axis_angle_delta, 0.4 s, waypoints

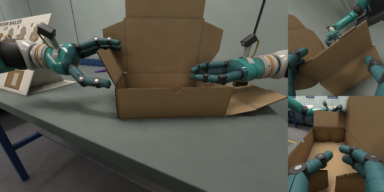R 530 -122 80, 0 99 -15, 99 1 12, 14, tips 0 -15 144, 12 14 146, -12 20 146. L 500 109 116, 3 -100 -8, -78 3 -62, 114, tips 0 65 145, 12 -62 147, -12 -70 145. Base. Head 4 22. Camera 195 6 152, 92 6 -38, 6 -100 0

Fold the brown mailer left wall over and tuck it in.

right position: 0.1 0.0 -1.3; rotation: -0.06 1.00 -0.01 1.4; gripper: 0.1; thumb: 0.0 1.4 -0.6; index: 0.0 -1.1 -0.4; middle: 0.0 -1.1 -0.4
left position: 0.1 -0.1 -0.7; rotation: 0.16 0.97 -0.18 1.6; gripper: 12.0; thumb: 0.0 0.6 0.1; index: 0.0 -0.7 0.0; middle: 0.0 0.3 0.3
head: -0.1 -0.1
